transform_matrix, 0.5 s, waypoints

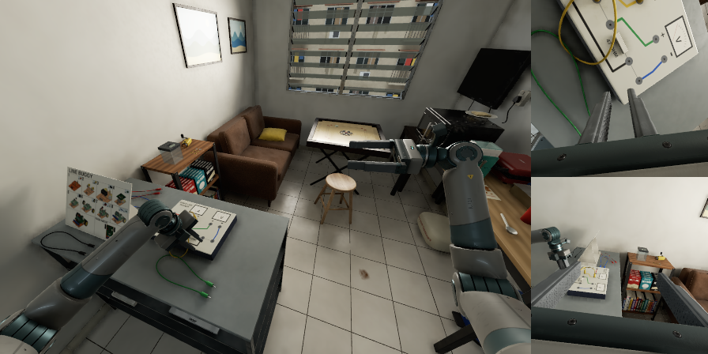R 647 -343 473, 46 88 -16, 89 -46 2, 128. L 620 217 121, 28 -17 -94, 65 -69 32, 28. Base. Camera 143 -10 768, 81 -8 -59, -10 -99 0
right matrix: 0.058 0.888 0.455 0.647 0.151 -0.459 0.876 -0.343 0.987 0.018 -0.161 0.473; gripper: 0.128
left matrix: 0.705 0.651 0.281 0.620 0.705 -0.688 -0.175 0.217 0.079 0.321 -0.944 0.121; gripper: 0.028
base: 0.000 0.000 0.000

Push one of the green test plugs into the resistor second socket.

right matrix: 0.057 0.888 0.456 0.647 0.152 -0.459 0.875 -0.343 0.987 0.019 -0.161 0.473
left matrix: 0.517 0.848 -0.113 0.540 0.745 -0.511 -0.428 0.194 -0.420 0.137 -0.897 0.100
